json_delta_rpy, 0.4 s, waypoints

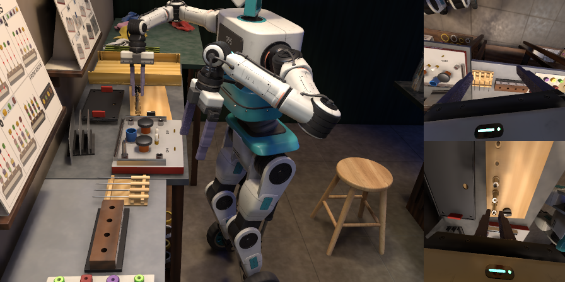R 416 -258 99, 7 25 -97, -96 28 0, 24. L 397 350 212, 21 0 -98, 0 100 0, 128. Base. Camera 746 1279 806, -35 -79 -51, -93 37 7

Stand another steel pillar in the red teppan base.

{"right": {"position": {"x": 2.9, "y": 7.4, "z": -32.0}, "rotation": {"roll": 0.5, "pitch": -0.3, "yaw": -0.4}}, "left": {"position": {"x": -0.3, "y": 0.5, "z": 0.1}}}
